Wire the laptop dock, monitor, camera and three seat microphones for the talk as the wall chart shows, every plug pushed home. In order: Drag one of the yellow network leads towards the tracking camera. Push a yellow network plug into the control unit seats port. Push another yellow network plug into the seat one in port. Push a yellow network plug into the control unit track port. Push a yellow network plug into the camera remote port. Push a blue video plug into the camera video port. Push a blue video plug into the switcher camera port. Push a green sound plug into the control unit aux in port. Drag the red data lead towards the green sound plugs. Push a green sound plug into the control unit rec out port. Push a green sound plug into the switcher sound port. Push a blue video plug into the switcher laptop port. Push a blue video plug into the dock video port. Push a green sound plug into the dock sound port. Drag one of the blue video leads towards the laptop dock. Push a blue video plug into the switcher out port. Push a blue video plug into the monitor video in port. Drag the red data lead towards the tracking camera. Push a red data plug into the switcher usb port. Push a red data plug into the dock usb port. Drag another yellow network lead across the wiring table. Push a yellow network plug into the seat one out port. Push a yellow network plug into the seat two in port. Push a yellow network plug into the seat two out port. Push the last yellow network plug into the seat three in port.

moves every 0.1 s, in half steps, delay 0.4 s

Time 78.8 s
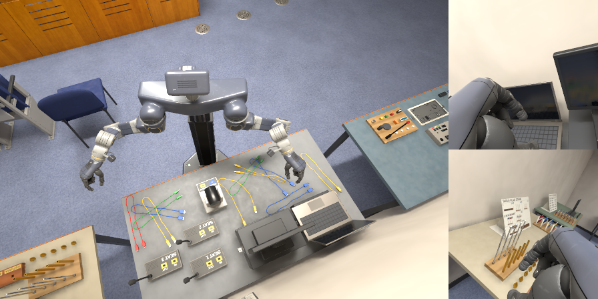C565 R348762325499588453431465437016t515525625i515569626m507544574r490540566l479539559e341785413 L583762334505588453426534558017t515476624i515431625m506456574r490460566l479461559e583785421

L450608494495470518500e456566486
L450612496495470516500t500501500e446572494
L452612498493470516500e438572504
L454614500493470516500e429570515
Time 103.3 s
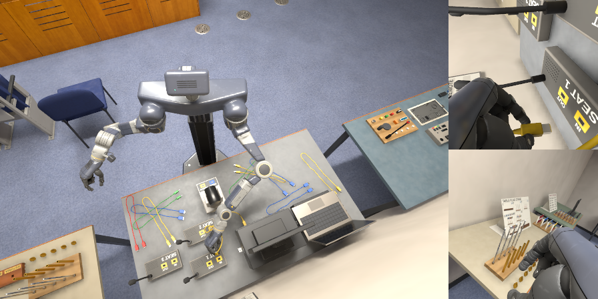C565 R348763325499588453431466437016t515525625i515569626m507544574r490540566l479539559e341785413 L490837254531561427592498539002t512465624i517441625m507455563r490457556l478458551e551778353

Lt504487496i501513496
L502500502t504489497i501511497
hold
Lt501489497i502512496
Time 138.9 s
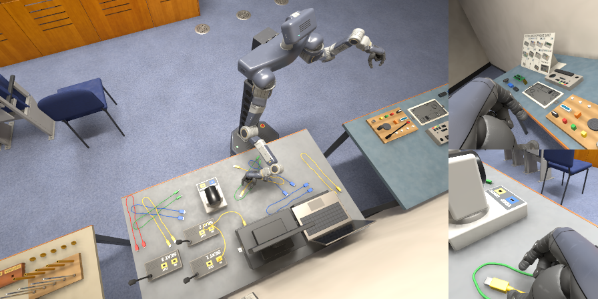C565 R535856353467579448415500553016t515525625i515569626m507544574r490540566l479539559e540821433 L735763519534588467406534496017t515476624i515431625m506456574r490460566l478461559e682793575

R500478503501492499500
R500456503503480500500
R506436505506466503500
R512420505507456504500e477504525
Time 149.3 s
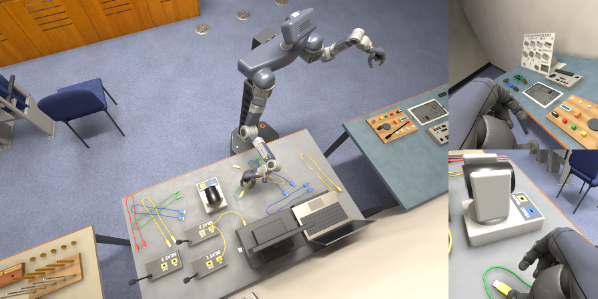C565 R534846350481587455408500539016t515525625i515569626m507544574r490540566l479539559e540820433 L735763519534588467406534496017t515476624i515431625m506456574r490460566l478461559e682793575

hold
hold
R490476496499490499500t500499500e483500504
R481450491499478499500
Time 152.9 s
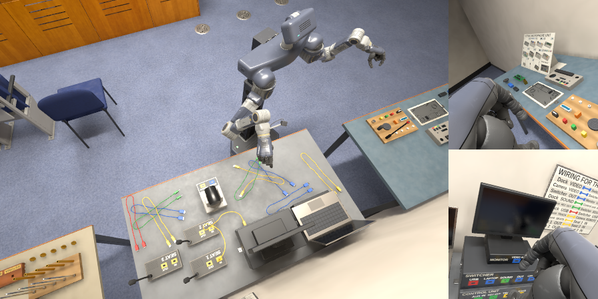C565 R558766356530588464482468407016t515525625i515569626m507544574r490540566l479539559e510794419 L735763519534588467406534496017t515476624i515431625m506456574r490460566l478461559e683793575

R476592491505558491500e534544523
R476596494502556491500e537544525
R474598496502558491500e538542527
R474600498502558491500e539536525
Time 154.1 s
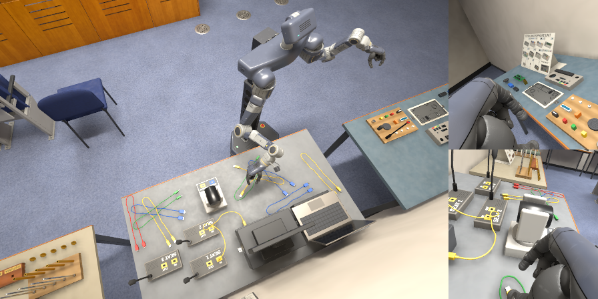C565 R541826349495588454401488489016t515525625i515569626m507544574r490540566l479539559e530818433 L735763519534588467406534496017t515476624i515431625m506456574r490460566l478461559e682793575

R480564507493550493500
R493542507494538495500
R502522507494524495500
R503508506
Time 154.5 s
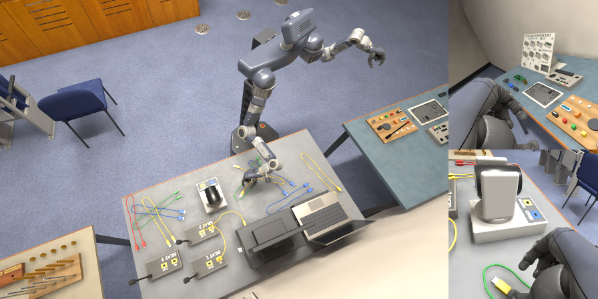C565 R535847350481588456405494531016t515525625i515569626m507544574r490540566l479539559e536819432 L735763519534588467406534496017t515476624i515431625m506456574r490460566l478461559e682793575

R500502503499502499500
R499498501
hold
R499496501t500499500
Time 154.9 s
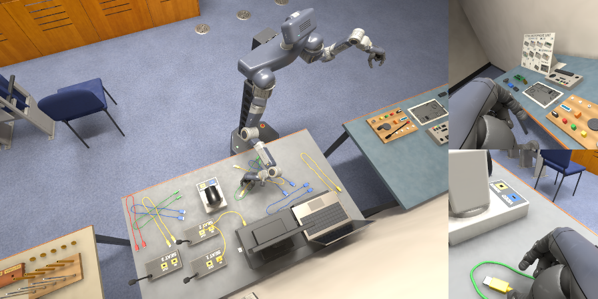C565 R534855351474587458415500553016t515525625i515569626m507544574r490540566l479539559e540818429 L735763519534588467406534496017t515476624i515431625m506456574r490460566l478461559e682793575

R499484501500490500500
R500468503501480501500
R503458506503470503500
R505450507504462504500
R509440508506454505500e476508529
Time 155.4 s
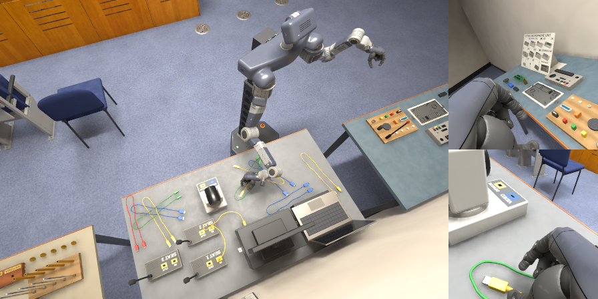C565 R534855352474587458415500553016t515525625i515569626m507544574r490540566l479539559e541818429 L735763519534588467406534496017t515476624i515431625m506456574r490460566l478461559e682793575

R512430508506448508500e473506530
R516422509505446510500e476504527
R517418511505444510500e478502521
R520414510505444510500e477498514
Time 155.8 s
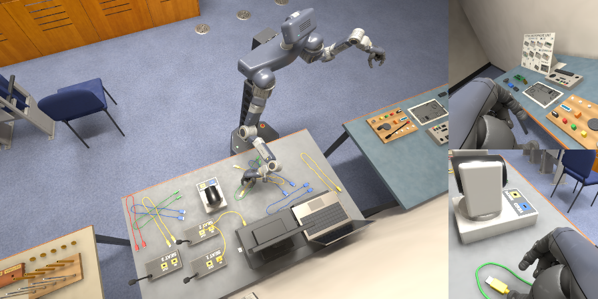C565 R535846352481587455406498534017t515524625i515569626m507544574r490540566l479539559e538820434 L735763519534588467406534496017t515476624i515431625m506456574r490460566l478461559e682793575

R523410510502444510500e475492501
R526408510501444511500e470486491
R526406510501444511500e467480480
R526402510501444511500e466470469
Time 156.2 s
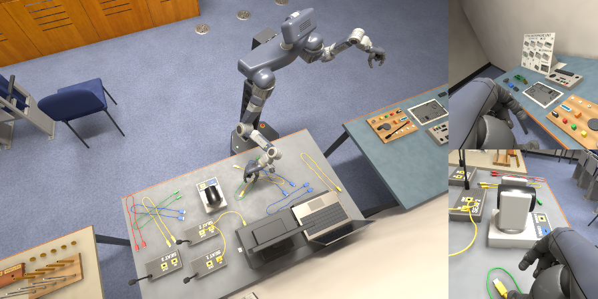C565 R540828354496589454401490489017t515524625i515569626m507544574r490540566l479539559e531821440 L735763519534588467406534496017t515476624i515431625m506456574r490460566l478461559e682793575

R529398510498444511500e463462461
R529398510496446510500e463454455
R529398510496446510500e464448451
R530396511495444509500e467442451
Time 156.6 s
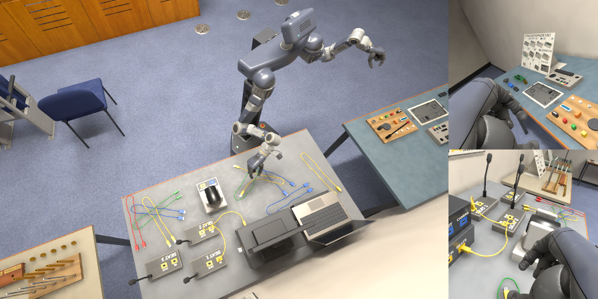C565 R546810356507589455413483454017t515524625i515569626m507544574r490540566l479539559e526818438 L735763519534588467406534496017t515476624i515431625m506456574r490460566l478461559e683793575

R532398510495444509500e469440450
R529408507492446509500e474444460
R526418507492450506500e480452468
R517440508493462505500e486466479
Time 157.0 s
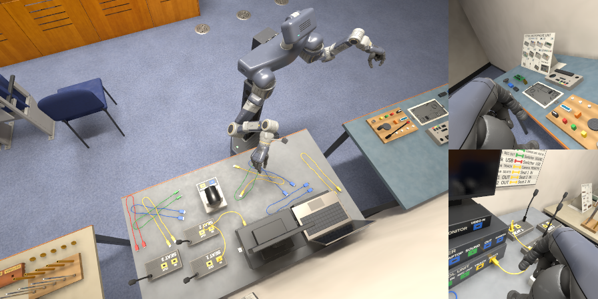C565 R553788358517589458440475424017t515524625i515569626m507544574r490540566l479539559e518809428 L735763519534588467406534496017t515476624i515431625m506456574r490460566l478461559e682793575

R512462505494474503500e494478489
R504482501
hold
hold
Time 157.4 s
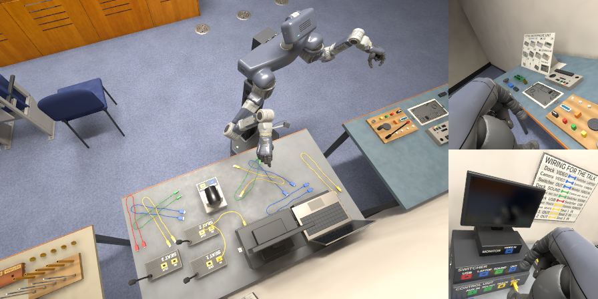C565 R560767360527589462476468408017t515524625i515569626m507544574r490540566l479539559e512796419 L735763519534588467406534496017t515476624i515431625m506456574r490460566l478461559e682793575

hold
hold
R501504496500508500500t500501500
R504510487500520500500
R507528477501530499500
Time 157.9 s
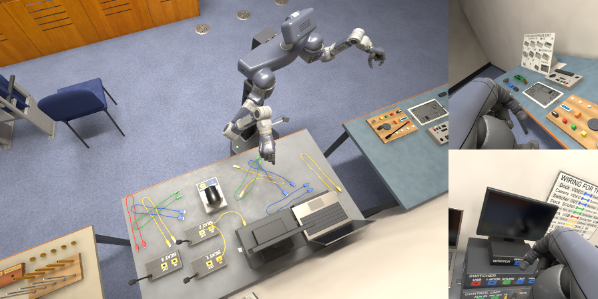C565 R561762360530588463487466407017t515524625i515569626m507544574r490540566l479539559e511793417 L735763519534588467406534496017t515476624i515431625m506456574r490460566l478461559e682793575

R510550468501538499500
R507578469503546494500e530536506
R503598476502552491500e532548518
R492608488501556490500e535558532
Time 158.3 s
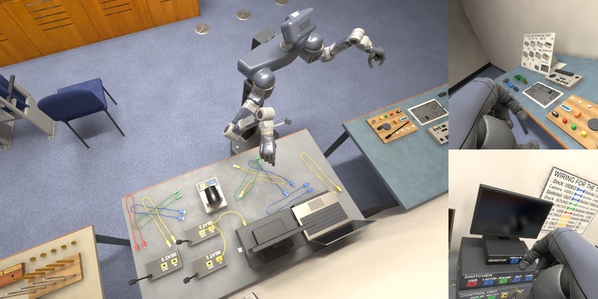C565 R562764358526588461478466409017t515525625i515569626m507544574r490540566l479539559e512793416 L735763519534588467406534496017t515476624i515431625m506456574r490460566l478461559e682793575

R483612501499556489500e536562544
R472614513499556486500e532564557
R465612517498556487500e531560564
R460612520498554487500e530554568
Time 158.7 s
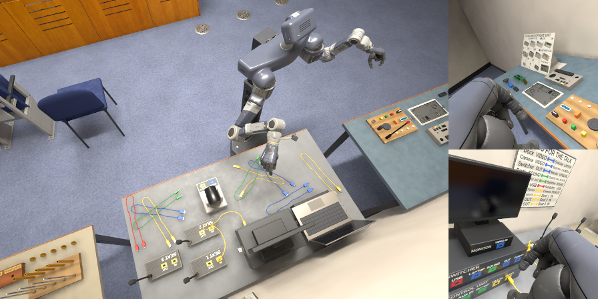C565 R563783351516588456446470421016t515525625i515569626m507544574r490540566l479539559e519800417 L735763519534588467406534496017t515476624i515431625m506456574r490460566l478461559e683793575

R456610522497554486500e530548568
R451608521494554486500e531540564
R450608516492554488500e531530555
R450608511492554488500e527520536
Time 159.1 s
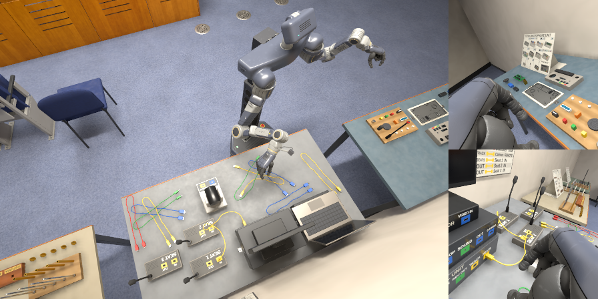C565 R557807354504587451416476451016t515525625i515569626m507544574r490540566l479539559e526814429 L735762519534588467406534496017t515476624i515431625m506456574r490460566l478461559e682793575

R449604502491556486500e522510512
R454598491490556488500e516500485
R458590481488554489500e511490461
R468572473488552489500
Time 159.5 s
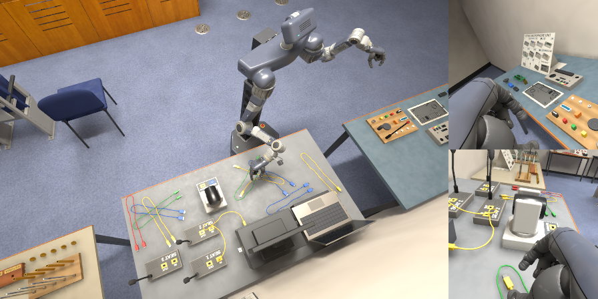C565 R546831357492585447402484489016t515525625i515569626m507544574r490540566l479539559e533823444 L735763519534588467406534496017t515476624i515431625m506456574r490460566l478461559e682793575

R479552475487550491500
R492522490490538493500
R503498506493524496500
R503492508497512497500
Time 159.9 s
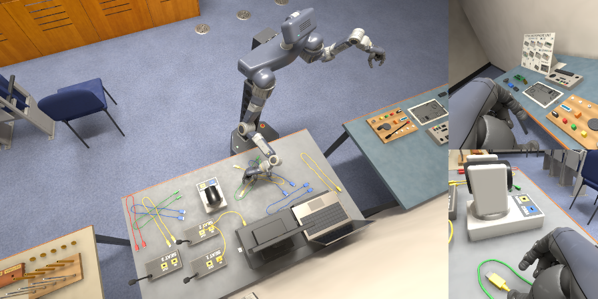C565 R536852355477581447405493530016t515525625i515569626m507544574r490540566l479539559e536823442 L735763519534588467406534496017t515476624i515431625m506456574r490460566l478461559e682793575

hold
hold
R499500501500500500500
hold
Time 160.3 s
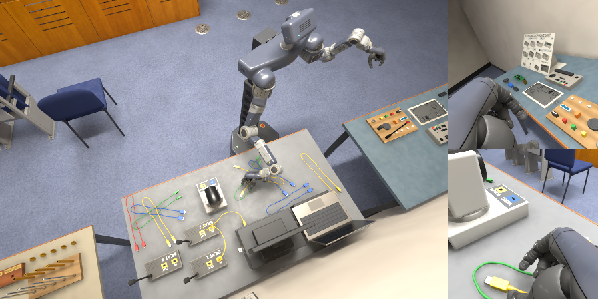C565 R535856353467579448415500553016t515525625i515569626m507544574r490540566l479539559e540820433 L735763519534588467406534496017t515476624i515431625m506456574r490460566l478461559e682793575

R499496501500498500500t500499500
R499482501503490500500
R500468500506480503500
R504452501507470504500
R507440501509462505500e477504519
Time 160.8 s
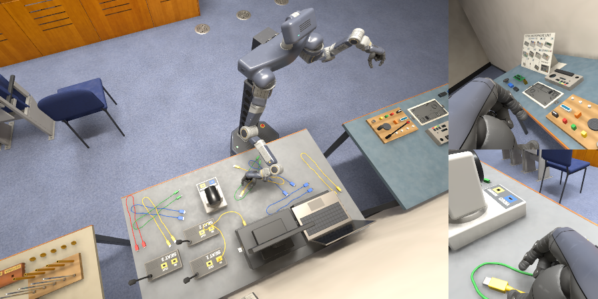C565 R535856353467579448416500554016t515525625i515569626m507544574r490540566l479539559e540820432 L735763519534588467406534496017t515476624i515431625m506456574r490460566l478461559e682793575

R510430504510454507500e473502521
R513422504512448508500e473500521
R516414504510446509500e474498517
R517410502509446511500e473494508
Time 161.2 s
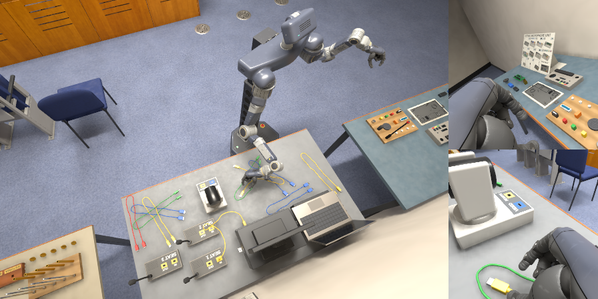C565 R536850353473581447409497541017t515524625i515569626m507544574r490540566l479539559e538821435 L735763519534588467406534496017t515476624i515431625m506456574r490460566l478461559e682793575

R520410505508446512500e472490501
R522410506506444514500e469486493
R522408506506444514500e465480485
R522406506505446513500e463472475
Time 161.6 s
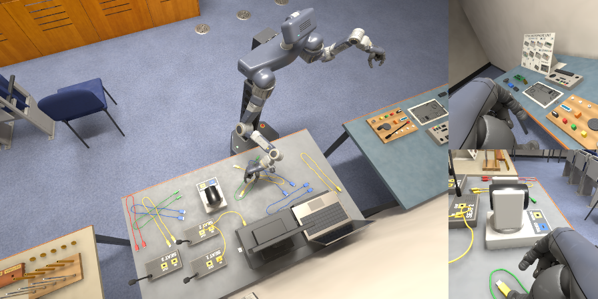C565 R540833353489584447401490505017t515524625i515569626m507544574r490540566l479539559e532821440 L735763519534588467406534496017t515476624i515431625m506456574r490460566l478461559e682793575

R523404507502446513500e460464469
R524404509501446514500
R526402510501446514500
R527402511499444513500e463446458
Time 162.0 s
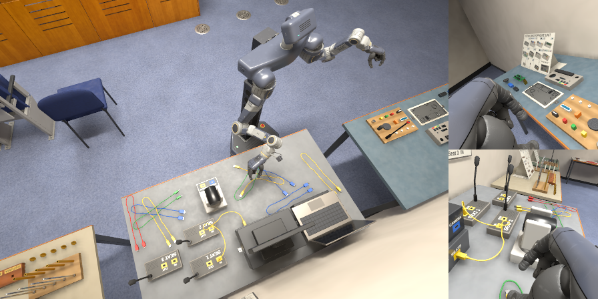C565 R545813354502586449409481464017t515524625i515569626m507544574r490540566l479539559e525818438 L735763519534588467406534496017t515476624i515431625m506456574r490460566l478461559e683793575

R527402511498444511500e461442459
R526404513496446510500e467440462
R526412513495446509500e474444469
R526422513496450507500e479450473
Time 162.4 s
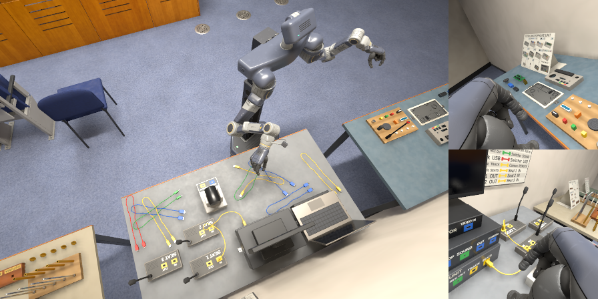C565 R552790357514588455437473427017t515524625i515569626m507544574r490540566l479539559e514807428 L735763519534588467406534496017t515476624i515431625m506456574r490460566l478461559e682793575

R519440512497462503500
R512460508499476499500
R506480505500488497500
hold
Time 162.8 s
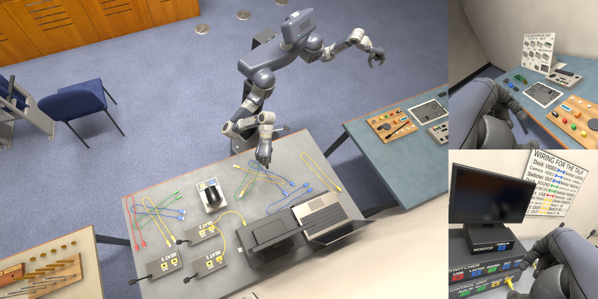C565 R558772359523588459469467411017t515524625i515569626m507544574r490540566l479539559e509797422 L735763519534588467406534496017t515476624i515431625m506456574r490460566l478461559e682793575

R499500501
hold
hold
hold
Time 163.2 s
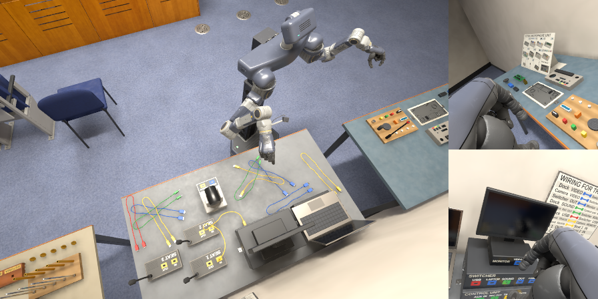C565 R562762361530588464488466407017t515524625i515569626m507544574r490540566l479539559e508791419 L735763519534588467406534496017t515476624i515431625m506456574r490460566l478461559e682793575

R490504493503508497500t500501500
R482510484507516493500
R479524481508524491500
R474540481505534491500
R468562484504544490500e511538524
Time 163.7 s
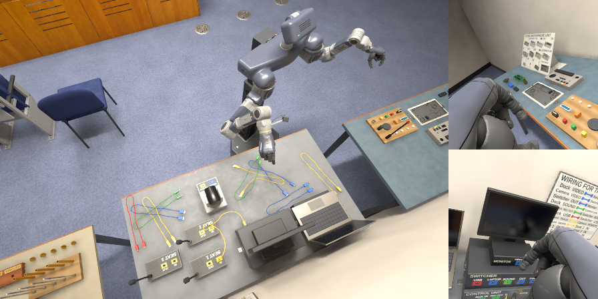C565 R561762360530588463487466407017t515524625i515569626m507544574r490540566l479539559e508791419 L735763519534588467406534496017t515476624i515431625m506456574r490460566l478461559e682793575

R464578486505552488500e516548530
R461588489504556487500e524554536
R463592493502556489500e532558540
R463596496502556489500e535558542
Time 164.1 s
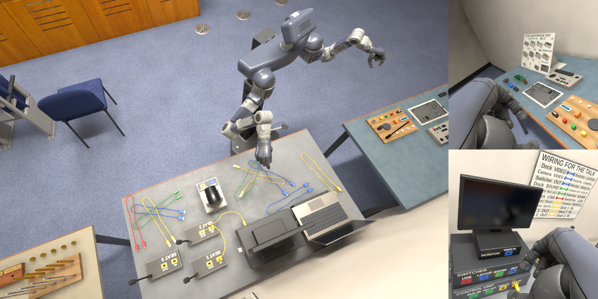C565 R556769356528588461465472411016t515525625i515569626m507544574r490540566l479539559e509794420 L735763519534588467406534496017t515476624i515431625m506456574r490460566l478461559e682793575

R465598500499556489500e539554543
R466598502497556489500e540550545
R469598504497556489500e543544542
R469600507497556489500e543536536
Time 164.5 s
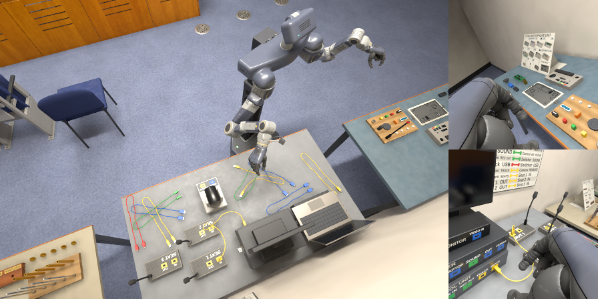C565 R548789353519587454430479432016t515525625i515569626m507544574r490540566l479539559e514806428 L735763519534588467406534496017t515476624i515431625m506456574r490460566l478461559e682793575

R473600508495556490500e541530529
R476598508494558492500e539522519
R479598508492558490500e536514508
R483598506492556490500e531508496
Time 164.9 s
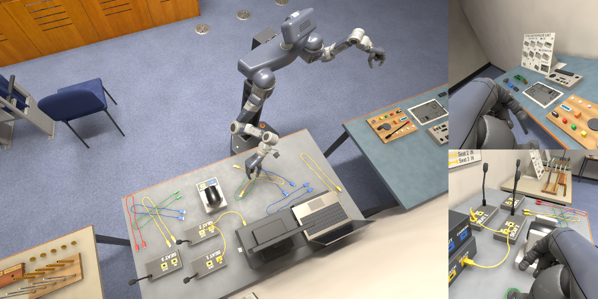C565 R541811353506585447407486467016t515525625i515569626m507544574r490540566l479539559e523817438 L735763519534588467406534496017t515476624i515431625m506456574r490460566l478461559e683793575

R489598506491556492500e526504483
R494592500490554493500e525496469
R498584496491550495500e525490458
R502564491493538496500
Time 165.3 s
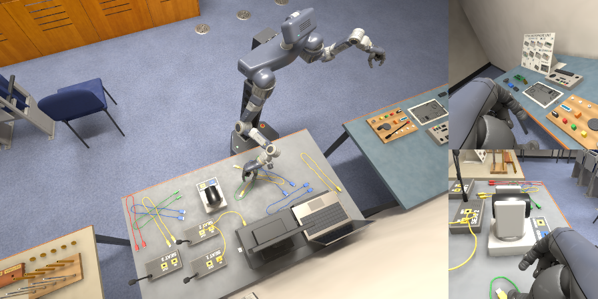C565 R536833355489582444401493509016t515525625i515569626m507544574r490540566l479539559e531822443 L735763519534588467406534496017t515476624i515431625m506456574r490460566l478461559e682793575

R504544490494526497500
R501520493497514497500
R499504499
hold
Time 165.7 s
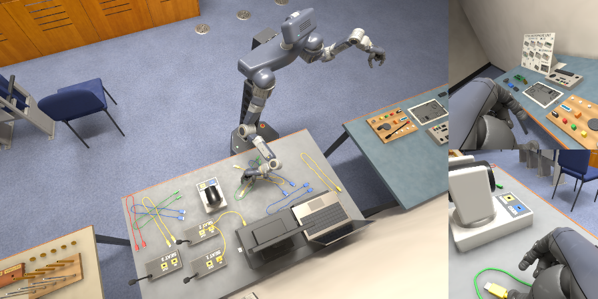C565 R535852354471579447411498546016t515525625i515569626m507544574r490540566l479539559e537822437 L735763519534588467406534496017t515476624i515431625m506456574r490460566l478461559e682793575

hold
R499480501501490501500t500499500
R499458501501478501500
R502442504504466501500
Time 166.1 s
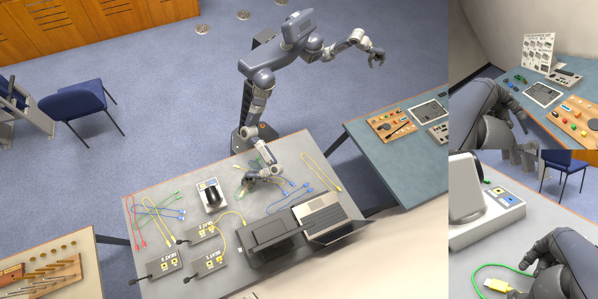C565 R535856353467579448416500554016t515525625i515569626m507544574r490540566l479539559e540820432 L735763519534588467406534496017t515476624i515431625m506456574r490460566l478461559e682793575

R503434506507458504500
R507428507510452507500e473504530
R512422505510446509500
R514420505510446509500
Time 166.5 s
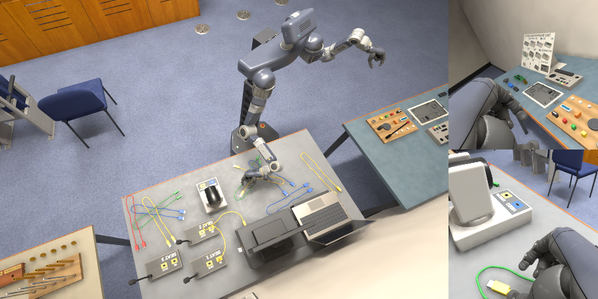C565 R535850353472579446410499544017t515524625i515569626m507544574r490540566l479539559e538821435 L735763519534588467406534496017t515476624i515431625m506456574r490460566l478461559e682793575

R517416508509446511500
R520412508506446511500e470492503
R522410506506446511500e463484490
R523408507508446512500e462478479
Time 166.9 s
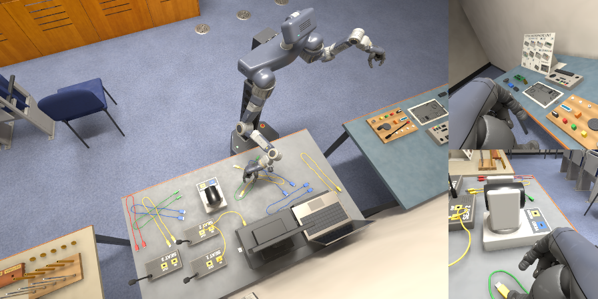C565 R538834354489582444401492508017t515524625i515569626m507544574r490540566l479539559e533822442 L735763519534588467406534496017t515476624i515431625m506456574r490460566l478461559e682793575

R526406507505446513500e462472471
R527406509502446513500e459464462
R527404509502446513500e457456455
R529402510501444514500e458448451
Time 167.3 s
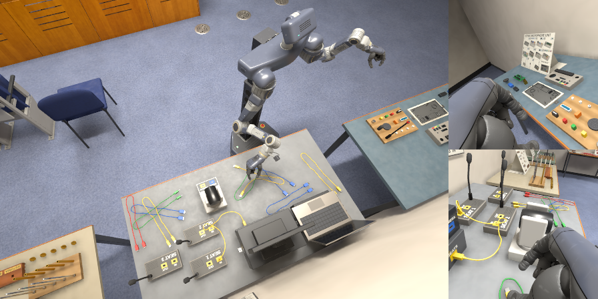C565 R544815356504585448407485468017t515524625i515569626m507544574r490540566l479539559e527821442 L735763519534588467406534496017t515476624i515431625m506456574r490460566l478461559e683793575

R530402509499444513500e462442449
R530404509498446511500e465440452
R530406509495446512500e470438456
R527414509495448512500e476444464
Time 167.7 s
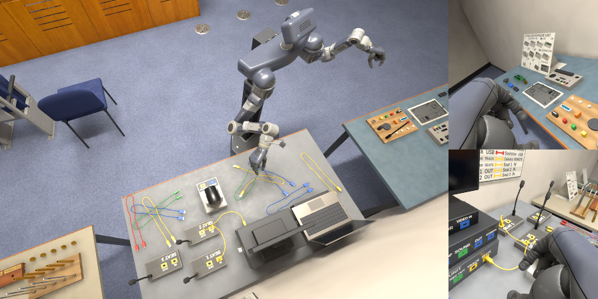C565 R550794357516587454429477433017t515524625i515569626m507544574r490540566l479539559e518813434 L735763519534588467406534496017t515476624i515431625m506456574r490460566l478461559e682793575

R523424507495452509500e482452473
R519444506495464506500e488464481
R512464505497476503500
R506480503499488501500
